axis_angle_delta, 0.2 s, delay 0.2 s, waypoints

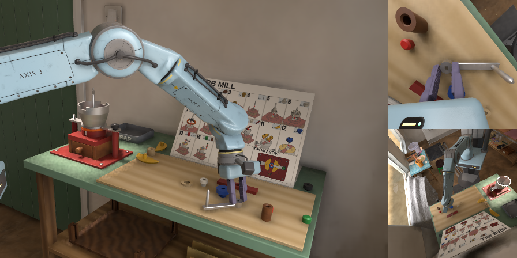R 736 12 31, 6 -33 -94, -97 -22 1, 23. Base. Camera 409 -626 429, 29 91 -30, 96 -28 7

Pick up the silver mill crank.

position: -0.2 -0.1 0.2; rotation: 0.99 -0.09 0.12 0.3; gripper: 3.1
base: 0.0 0.0 0.0
